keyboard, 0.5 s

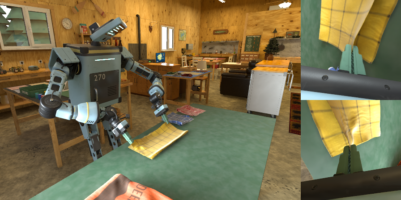R -120 530 921, 62 73 -29, 57 -67 -48, 2. L 114 531 1186, 40 74 -54, -57 66 49, 2. Base. Camera 1374, 0 29 96, 100 2 0

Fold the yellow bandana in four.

R> a16 f12 w13 k2 e1 l2 x2 L> a14 f12 w13 k2 q1 l3 x2
